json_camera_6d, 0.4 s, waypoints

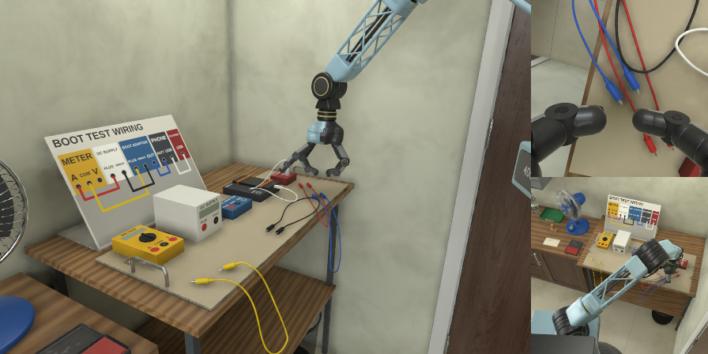R 183 -7 1173, -4 96 28, -96 -11 26, 22, tips 0 -24 158, 30 125 156, 0 22 160, -30 125 157. Base. Camera 452, 0 -95 -32
{"arm": {"position": [0.183, -0.007, 1.173], "rotation": [-0.281, 0.255, -0.925, -0.959, -0.111, 0.261], "gripper": 0.022, "thumb": [0.000, -0.024, 0.158], "index": [0.030, 0.125, 0.156], "middle": [0.000, 0.022, 0.160], "ring": [-0.030, 0.125, 0.157]}, "base": [0.000, 0.000, 0.000]}

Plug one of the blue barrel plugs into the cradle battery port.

{"arm": {"position": [0.192, 0.021, 1.167], "rotation": [0.129, 0.345, -0.930, -0.991, 0.023, -0.129], "gripper": 0.023, "thumb": [0.000, -0.024, 0.158], "index": [0.030, 0.125, 0.156], "middle": [0.000, 0.022, 0.159], "ring": [-0.030, 0.125, 0.156]}, "base": [0.000, 0.000, 0.000]}
